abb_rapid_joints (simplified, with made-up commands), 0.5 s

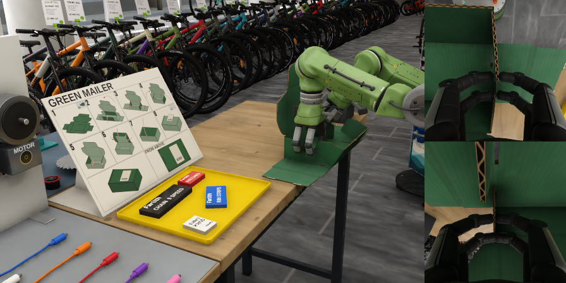R joints -16 -8 22 101 141 97 76, 557 -104 896, 58 -1 -81, 1 100 0, 0, tips 18 -8 129, 18 6 130, -18 5 129, -18 -5 130. L joints -10 -4 50 62 127 139 44, 509 122 874, 0 0 -100, 5 100 0, 6, tips 18 12 131, 18 -10 131, -18 -10 131, -18 10 131. Torso joints 736. Base. Camera 106 1263 1341, 50 -80 -34, -85 -52 -4
T_ROB_R: MoveAbsJ [-16.0,-7.9,22.2,101.2,140.6,97.5,75.6], v10, fine, tool0;
T_ROB_R: g_MoveTo 0.0;
T_ROB_R: Set_thumb [18.2,-8.3,128.6];
T_ROB_R: Set_index [18.4,5.9,130.2];
T_ROB_R: Set_middle [-18.4,5.0,129.2];
T_ROB_R: Set_ring [-18.4,-5.1,129.5];
T_ROB_L: MoveAbsJ [-10.0,-3.8,49.9,62.3,127.0,138.7,44.4], v10, fine, tool0;
T_ROB_L: g_MoveTo 6.4;
T_ROB_L: Set_thumb [18.4,12.3,130.9];
T_ROB_L: Set_index [18.4,-10.1,130.8];
T_ROB_L: Set_middle [-18.4,-10.1,130.8];
T_ROB_L: Set_ring [-18.4,10.0,130.8];
Set_torso [735.8];
Set_base [0.0,0.0,0.0];

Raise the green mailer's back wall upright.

T_ROB_R: MoveAbsJ [-16.1,-7.4,21.4,100.1,141.2,96.4,76.1], v20, fine, tool0;
T_ROB_R: g_MoveTo 0.4;
T_ROB_R: Set_thumb [18.3,4.7,120.6];
T_ROB_R: Set_index [18.4,-15.1,114.2];
T_ROB_R: Set_middle [-18.4,-15.2,114.7];
T_ROB_R: Set_ring [-18.4,15.3,114.8];
T_ROB_L: MoveAbsJ [-9.9,-3.5,49.8,62.0,127.0,138.6,44.4], v10, fine, tool0;
T_ROB_L: g_MoveTo 0.0;
T_ROB_L: Set_thumb [18.4,4.9,127.6];
T_ROB_L: Set_index [18.4,1.0,125.7];
T_ROB_L: Set_middle [-18.4,0.9,125.7];
T_ROB_L: Set_ring [-18.4,-0.9,125.7];
Set_base [-0.2,0.0,0.0];
